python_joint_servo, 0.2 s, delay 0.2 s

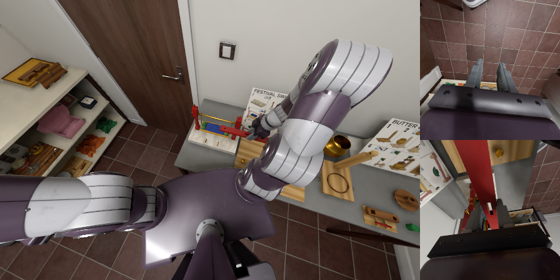R joints 38 3 29 127 -140 -31 46, 294 -280 251, 17 29 -94, -86 50 0, 29. L joints 87 -5 33 117 0 34 -31, 76 465 280, 0 1 -100, -82 57 1, 33. Torso joints 842. Base. Camera 2 -13 858, 45 -10 -89, -21 -98 0
right.servo_j([0.671, 0.046, 0.504, 2.214, -2.444, -0.541, 0.797])
right.gripper.move(0.029)
left.servo_j([1.512, -0.089, 0.583, 2.040, -0.006, 0.598, -0.542])
left.gripper.move(0.033)
torso.move(0.842)
base.move(0.000, 0.000, 0.000)

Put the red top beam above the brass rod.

right.servo_j([0.357, 0.033, 0.316, 2.187, -2.528, -0.642, 1.238])
right.gripper.move(0.000)
left.servo_j([1.512, -0.088, 0.583, 2.039, -0.005, 0.599, -0.543])
